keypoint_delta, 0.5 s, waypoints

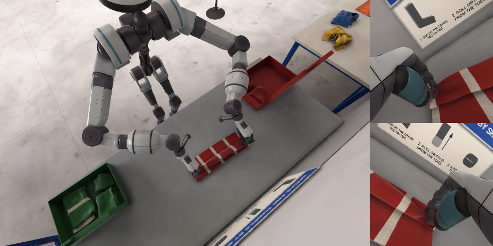R -10 1122 194, 19 95 -26, 55 -32 -77, 0, tips 20 45 153, 30 63 155, 5 63 154. L 314 1120 384, 20 95 -26, -56 32 76, 0, tips 24 -52 151, 28 -74 154, 6 -69 153. Base. Camera 1988, -6 90 42, 100 7 0

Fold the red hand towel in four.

R495509508509497488508495489t505534486i499476489m501490495 L496510506508495488507493489t502477490i501519493m501508496 B500500500
